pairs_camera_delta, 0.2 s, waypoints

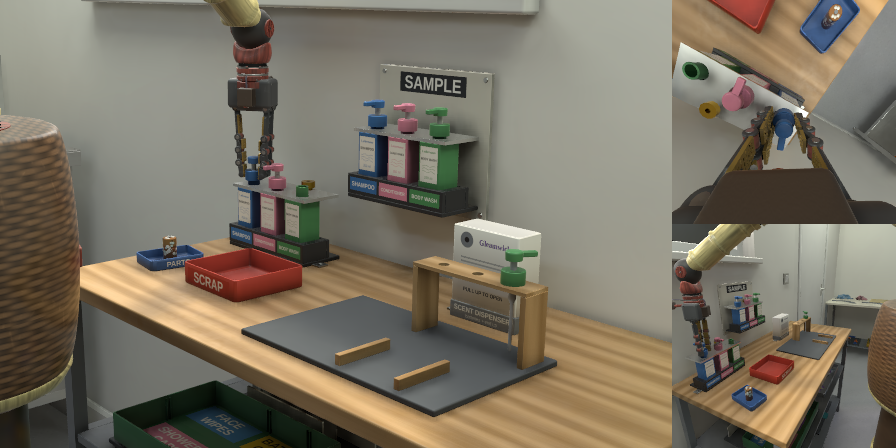R -167 -115 1975, -1 97 23, -96 -7 26, 33. Base. Camera 517, 1 -97 -23

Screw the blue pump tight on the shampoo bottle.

position x=+0 y=+0 z=+0 rotation rx=+0.0 ry=-0.7 rz=-0.1 grip=+13 | base forward=+0 left=+0 turn_left=+0.0
